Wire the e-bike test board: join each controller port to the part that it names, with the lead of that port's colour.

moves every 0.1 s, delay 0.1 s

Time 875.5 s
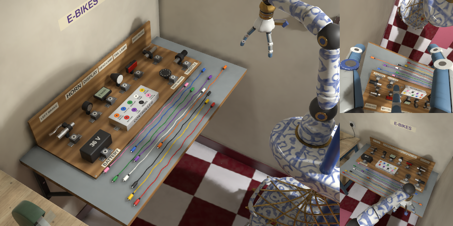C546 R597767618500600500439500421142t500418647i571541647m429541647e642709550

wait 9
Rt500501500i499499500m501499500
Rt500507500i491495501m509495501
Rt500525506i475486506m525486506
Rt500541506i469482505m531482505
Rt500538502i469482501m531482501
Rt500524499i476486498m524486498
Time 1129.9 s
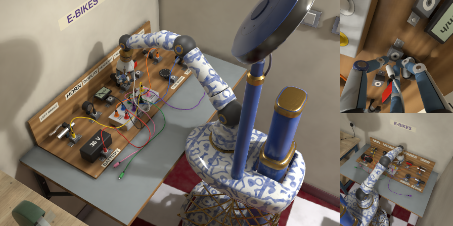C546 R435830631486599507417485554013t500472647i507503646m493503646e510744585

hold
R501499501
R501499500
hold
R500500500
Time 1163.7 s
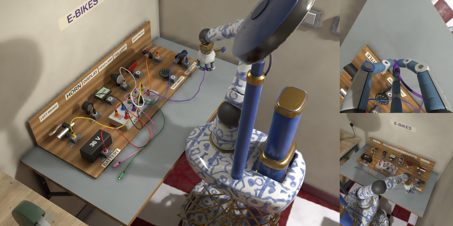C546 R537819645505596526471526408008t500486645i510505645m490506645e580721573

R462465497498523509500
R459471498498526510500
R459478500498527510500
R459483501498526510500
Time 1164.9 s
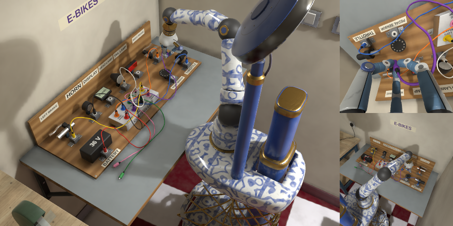C546 R485802647491598515401491494008t500487645i510505645m490506645e552726586

R459510507495527508500e474518517
R458513507495527508500
R456519507495526508500
R456525508495525507500
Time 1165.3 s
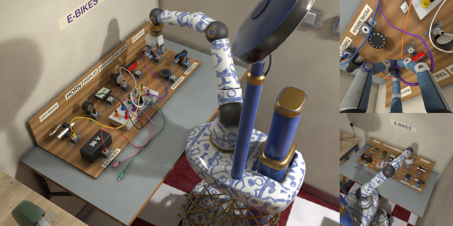C546 R467808650485598511408482534008t500487645i510505645m490506645e539735593

R460532508496519505500
R466537506498511503500
R477535504499505502500
R487527503
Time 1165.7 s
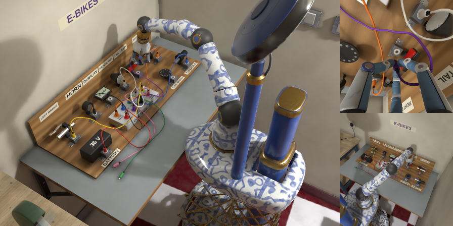C546 R452822653484598509417481553008t500487645i510505645m490506645e527747598

R495514502501500501500
R499504500
hold
hold
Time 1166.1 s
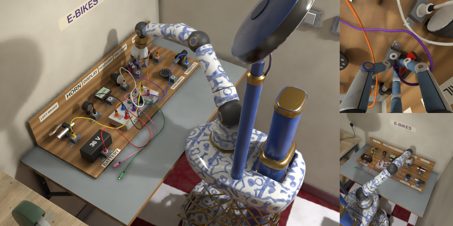C546 R451826653483598510418480553008t500487645i510505645m490506645e526749599

hold
hold
R500505500500500501500
R501511499499500502500
R501510499499500502500
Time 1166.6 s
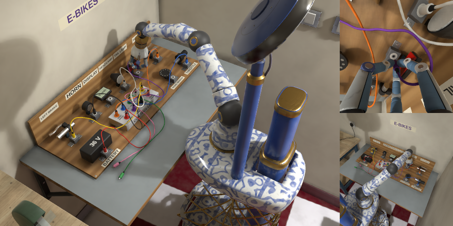C546 R451828653482598510418479553008t500487645i510505645m490506645e527749600

R501507500
R500506500
R500506500
hold
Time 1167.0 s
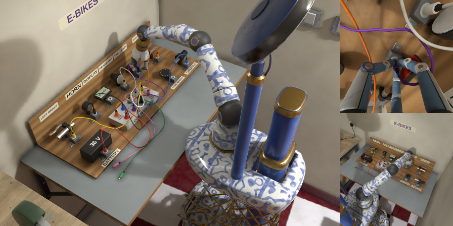C546 R451831653480598509418478553008t500487645i510505645m490506645e527750600

R501503500
hold
hold
R500506500t500516491i478488484m523486484
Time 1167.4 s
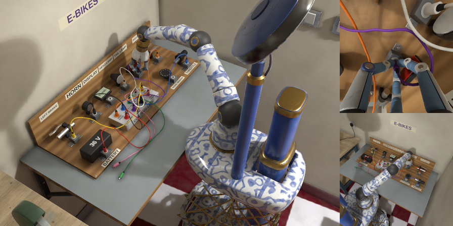C546 R451831653480598509418478553008t500487645i510505645m490507645e527749600

R500510500t500520488i473485479m527484478
R501513500m528483478
R501513500t500520488i473485479
R501511500i473485478
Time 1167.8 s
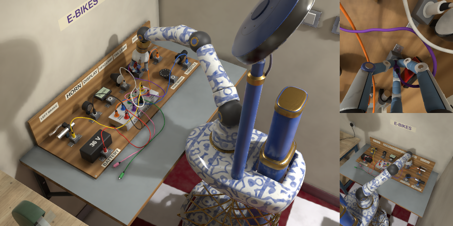C546 R451833653480597510418478553007t500488644i510505645m490507645e527750600

hold
hold
R500505500t500517491i475486482m525484481
R500500500t500508496i486492492m514490491
R500500500t500497501i501501500m500498499
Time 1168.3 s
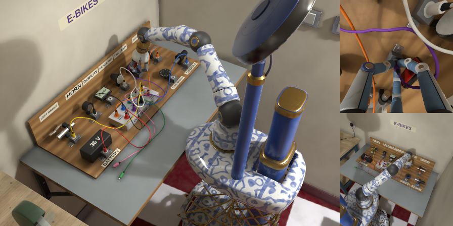C546 R451833653480598510418478553008t500488644i510505645m490507645e527750600

R501498499t500494502i506504501m494502501
R503486497t500494502i506504501m494502501e505494499
R504470492i506504502m495502501e509485494
R504457480m498501501
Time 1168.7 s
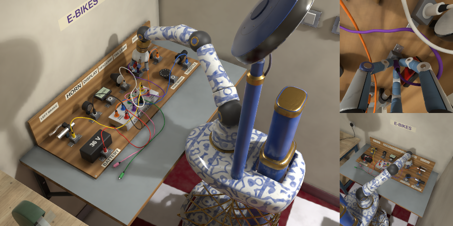C546 R452829652481598509418479553019t500482646i515508646m484509646e529747599

R504453468499501500500i503502501
R502459456497506500500t500501500i501500500m501499500
R500469448495510500500t500501500i499499499
R498478442493514500500
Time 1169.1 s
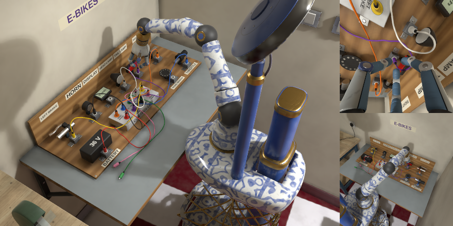C546 R453811637480598509421479558023t500482646i518510647m483509647e533732588

R497484439492516500500i498499500
R496489438491517499500e503480474
R496492437491518499500e502483475
R496495437490520499500
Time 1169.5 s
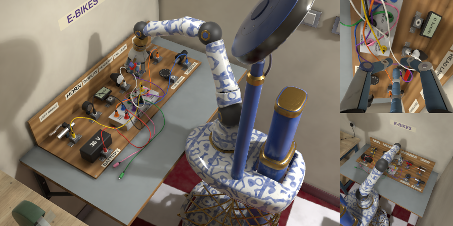C546 R451804611482598503438487577021t500482646i516509647m484509647e535722575

R496497436490521499500
R496499437490521498500
R496501438490521497500
R496502438490522497500
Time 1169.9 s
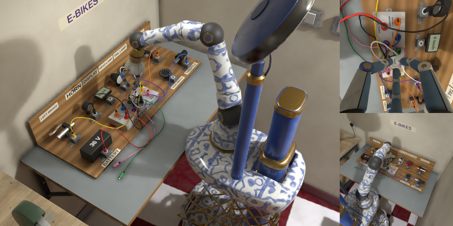C546 R449803584484599495464499593020t500482646i516509647m484509647e534716564

R496503437490522497500
R496505438490521497500
R496507438491521496500e494498488
R496508439491520496500
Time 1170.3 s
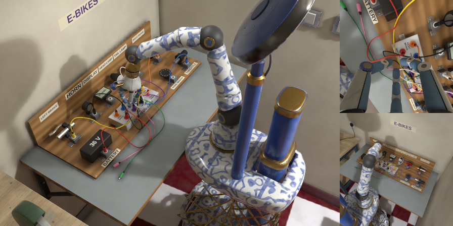C546 R448805556486598486496513599020t500482646i516509647m484509647e532714556

R496510439492519496500
R496512439492518496500
R496514440493517495500
R496517441494515496500
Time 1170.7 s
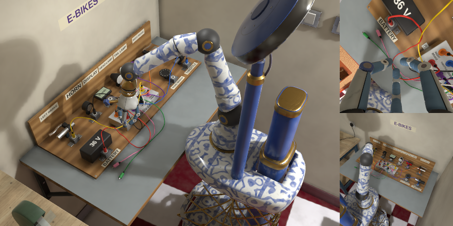C546 R446810530488597480525523594020t500482646i516509647m484509647e526715551

R496520442494513497500
R497526444496509498500
R497530450498505499500
R498530463
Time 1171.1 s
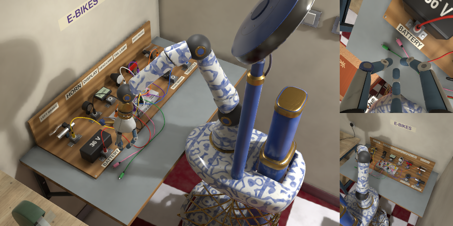C546 R444820505489596476541526587020t500482646i516509647m484509647e516719545

R499526479
R500516492
hold
hold
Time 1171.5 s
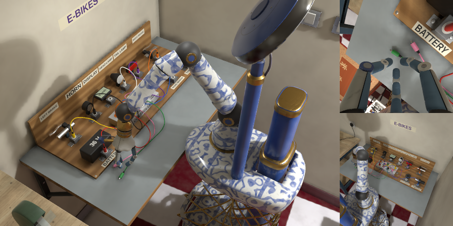C546 R444829496489596476542527587020t500482646i516509647m484509647e511722542

hold
hold
hold
R498507498
R496514495e488509502
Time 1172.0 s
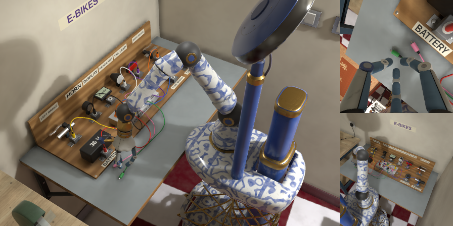C546 R444829497489596475542527587020t500482646i516509647m484509647e510722542

R496519495e486510502
R498520496499500500500e487510499
R499518496e489508498
R499514498
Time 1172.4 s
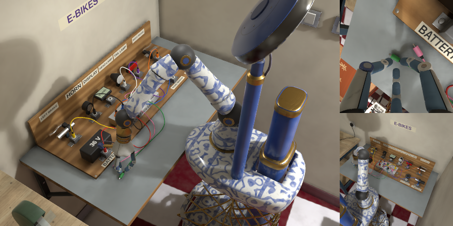C546 R443837494489596475542527586020t500482646i516509647m484509647e504727542

R500510500
R501508500
R499505498
R498504497
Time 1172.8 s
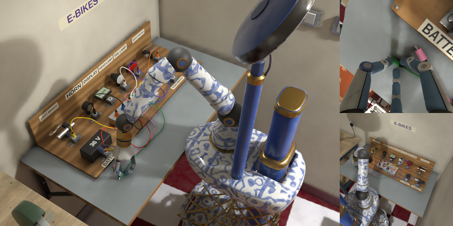C546 R442841494489596474542528586020t500482646i516509647m484509647e503728542

R498504496t500499501
R498502496
Rt500497502
Rt500496502
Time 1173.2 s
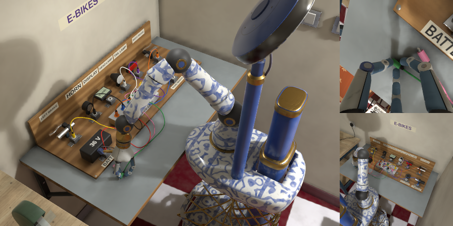C546 R441841492489596474542528586019t500484646i516509647m484509647e502728541

hold
hold
hold
hold
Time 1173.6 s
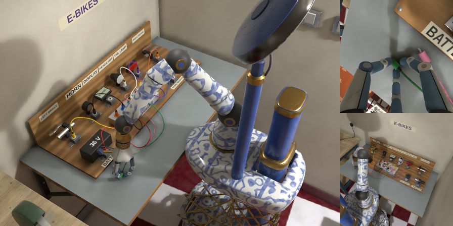C546 R441841492489596474542528586021t500480647i516509647m484509647e502728541

Ri498499500m503499500
Rt500501500i495497500m505497500
Rm505497500
Ri495497500m505497500
Rt500504499i497498498m504498498
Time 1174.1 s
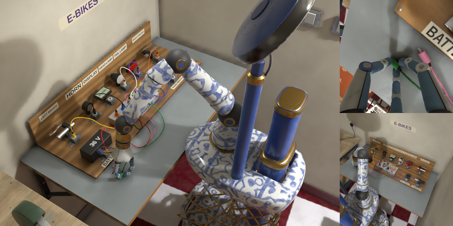C546 R441841492489596474542528586016t500481647i512507647m488507648e502729541

Rt500507497i494497496m507496495
Rm507496495
R500500500t500507497i493496496m508495495
Rt500507497i492495495m509494495
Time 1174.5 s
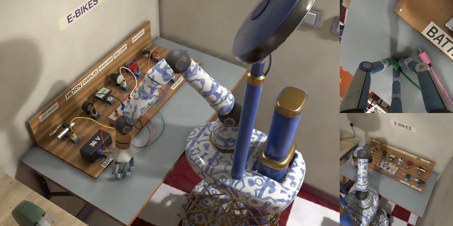C546 R441842492489596474542528586014t500482646i511507646m489507646e502729541

Rt500508497i491494495
Rt500509496i490494494m510493493
hold
hold
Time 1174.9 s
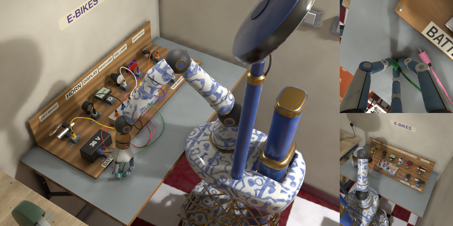C546 R441841492489596474542528586013t500482646i511506646m489506646e502729541

R500498501
R501497501
R501496500
R500495500t500508497m508495497
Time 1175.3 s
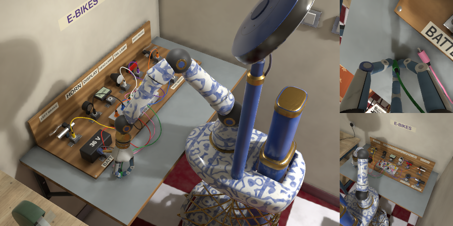C546 R442840492489596475542528586009t500483645i509506645m491505644e502728541

R500496500
R500498500
hold
hold
